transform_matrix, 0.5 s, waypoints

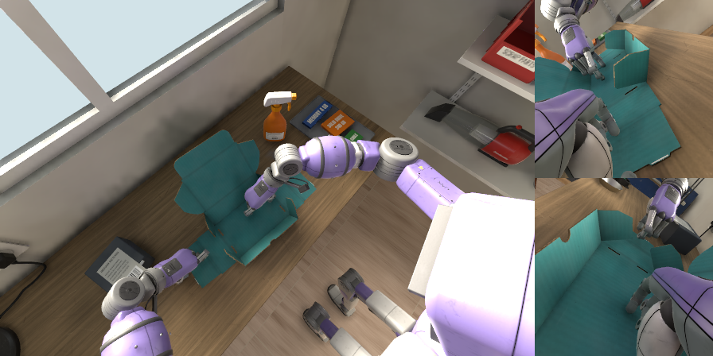R 546 52 811, 1 0 -100, 8 100 0, 41, tips 15 9 117, 15 85 118, 6 43 74, -10 40 66. L 525 321 810, 1 -8 -100, -9 99 -8, 30, tips 16 -16 107, 16 -78 107, 6 -44 74, -10 -40 66. Base. Camera 359 191 1577, 30 -27 -92, -64 -77 1
right matrix: -0.996 0.084 0.006 0.546 0.084 0.996 -0.003 0.052 -0.006 -0.002 -1.000 0.811; gripper: 0.041; thumb: 0.015 0.009 0.117; index: 0.015 0.085 0.118; middle: 0.006 0.043 0.074; ring: -0.010 0.040 0.066
left matrix: -0.996 -0.087 0.010 0.525 -0.087 0.993 -0.083 0.321 -0.003 -0.084 -0.996 0.810; gripper: 0.030; thumb: 0.016 -0.016 0.107; index: 0.016 -0.078 0.107; middle: 0.006 -0.044 0.074; ring: -0.010 -0.040 0.066
base: 0.000 0.000 0.000

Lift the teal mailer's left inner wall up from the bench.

right matrix: -0.996 0.085 -0.004 0.545 0.085 0.996 -0.014 0.051 0.003 -0.015 -1.000 0.796; gripper: 0.043; thumb: 0.017 0.010 0.118; index: 0.015 0.090 0.119
left matrix: -0.996 -0.087 0.009 0.526 -0.088 0.993 -0.084 0.309 -0.002 -0.085 -0.996 0.795; thumb: 0.016 -0.015 0.107; index: 0.015 -0.078 0.107
